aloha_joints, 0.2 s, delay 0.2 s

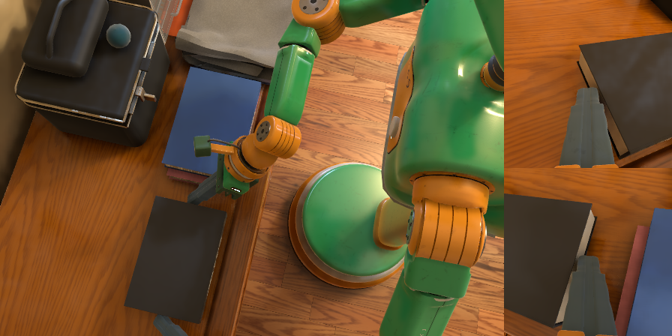R joints 68 -9 -93 79 -148 65 93, 411 164 56, 53 37 -76, 20 -93 -31, 0. L joints -10 49 28 78 -83 62 -50, 409 379 58, 74 -37 -56, -30 -93 22, 0. Torso joints 742. Camera 277 305 879, 6 -26 -96, -97 -22 0
[-0.180, 0.850, 0.484, 1.363, -1.456, 1.083, -0.873, 0.00, 1.185, -0.164, -1.623, 1.385, -2.578, 1.140, 1.621, 0.00, 0.742]

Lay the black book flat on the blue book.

[-0.222, 0.903, 0.539, 1.472, -1.434, 1.115, -0.754, 0.01, 1.254, -0.151, -1.555, 1.457, -2.510, 1.198, 1.596, 0.00, 0.743]
